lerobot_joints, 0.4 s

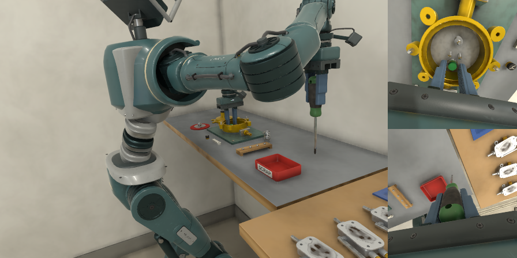R joints 109 90 -87 118 -79 111 -131, 319 -418 229, -2 -1 -100, -32 -95 2, 32. L joints 85 34 -97 107 83 -81 -22, 417 105 44, 0 -1 -100, -99 11 0, 24. Torso joints 402. Base. Camera -234 -866 380, 41 87 -29, 88 -45 -11
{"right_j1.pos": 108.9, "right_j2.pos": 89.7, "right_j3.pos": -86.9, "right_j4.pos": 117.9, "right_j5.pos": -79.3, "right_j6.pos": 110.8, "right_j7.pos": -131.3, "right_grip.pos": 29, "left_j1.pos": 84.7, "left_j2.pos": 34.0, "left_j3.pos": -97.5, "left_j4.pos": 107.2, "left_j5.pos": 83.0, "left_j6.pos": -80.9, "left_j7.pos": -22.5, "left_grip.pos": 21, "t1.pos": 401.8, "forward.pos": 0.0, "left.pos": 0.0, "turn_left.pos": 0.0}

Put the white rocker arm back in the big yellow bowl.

{"right_j1.pos": 108.9, "right_j2.pos": 89.8, "right_j3.pos": -86.9, "right_j4.pos": 117.9, "right_j5.pos": -79.3, "right_j6.pos": 110.8, "right_j7.pos": -131.3, "right_grip.pos": 0, "left_j1.pos": 89.2, "left_j2.pos": 34.4, "left_j3.pos": -93.4, "left_j4.pos": 112.3, "left_j5.pos": 88.1, "left_j6.pos": -86.1, "left_j7.pos": -18.0, "left_grip.pos": 24, "t1.pos": 401.9, "forward.pos": 0.0, "left.pos": 0.0, "turn_left.pos": 0.0}
